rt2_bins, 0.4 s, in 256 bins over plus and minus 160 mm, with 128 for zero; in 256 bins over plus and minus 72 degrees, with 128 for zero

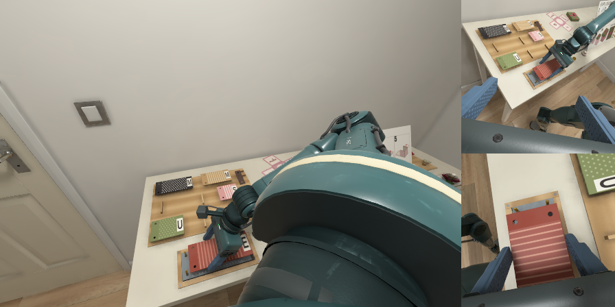R 287 -236 48, 30 40 -87, 80 -60 0, 75. L 345 49 337, 3 -79 -61, -98 -15 14, 110. Base. Camera 83 -70 570, 50 -65 -57, -79 -61 0

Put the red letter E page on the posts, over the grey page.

0 135 139 127 128 128 128 99 128 128 128 128 128 128 0 128 128 128
